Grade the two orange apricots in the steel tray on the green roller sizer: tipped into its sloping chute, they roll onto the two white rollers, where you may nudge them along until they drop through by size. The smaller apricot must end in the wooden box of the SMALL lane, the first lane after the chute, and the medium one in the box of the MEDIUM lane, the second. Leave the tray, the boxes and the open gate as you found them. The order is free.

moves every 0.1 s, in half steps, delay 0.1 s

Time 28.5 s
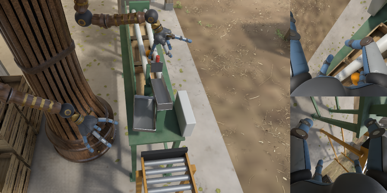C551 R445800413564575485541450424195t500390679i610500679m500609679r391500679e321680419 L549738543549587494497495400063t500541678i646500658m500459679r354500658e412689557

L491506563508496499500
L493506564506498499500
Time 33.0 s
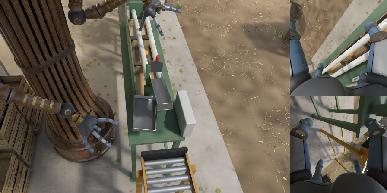C551 R445800413564575485541450424195t500390679i610500679m500609679r391500679e321680419 L532708580549586512505511401195t500610678i646500658m500390679r355500658e402688559

hold
hold
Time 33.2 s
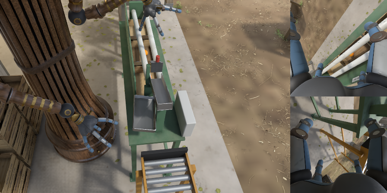C551 R445800413564575485541450424195t500390679i610500679m500609679r391500679e321680419 L532708580549586512505511401195t500610678i646500658m500390679r354500658e402688559

hold
hold
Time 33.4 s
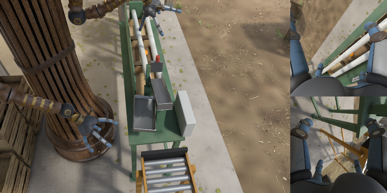C551 R445800413564575485541450424195t500390679i610500679m500609679r391500679e321680419 L532708580549586512505511401195t500610678i646500658m500390679r354500658e402688559

hold
hold
